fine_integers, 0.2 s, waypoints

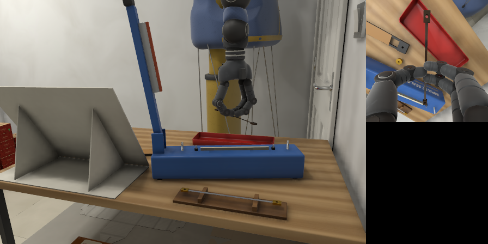R 306 -784 124, 0 -1 -100, 54 84 -1, 0, tips 0 -12 158, 15 2 159, -15 2 159. Base. Camera 694 -1597 356, -57 78 -27, 81 58 -4
30565,-78384,12446,8888,30107,-132,0,0,-1151,15829,1517,201,15881,-1517,236,15876,0,0,0

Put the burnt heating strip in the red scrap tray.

29733,-76586,11634,4796,31029,-104,0,0,-965,15696,1517,94,15855,-1517,141,15829,-2,0,1
